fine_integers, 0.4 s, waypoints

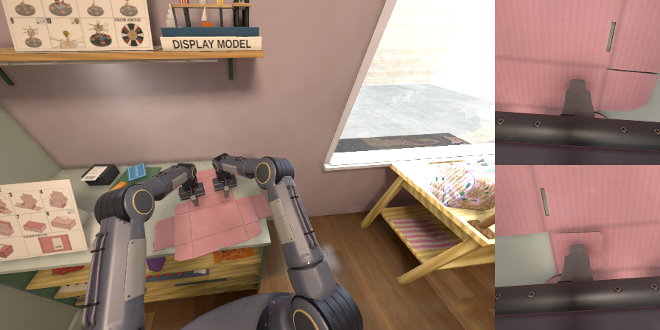R 626 -91 22, 0 0 -100, -2 100 0, 0. L 624 66 15, 0 0 -100, -2 100 0, 0. Base. Head -18 40. Camera 53 -26 707, 73 -23 -64, -30 -95 0
62571,-9140,2198,334,-31400,41,0,62389,6597,1481,-344,31373,21,0,0,0,0,-3084,6986

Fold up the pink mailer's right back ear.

62684,-14253,5551,327,-31406,28,4,62200,6654,1656,-336,31367,20,12,2,-3,-1,-3084,6986
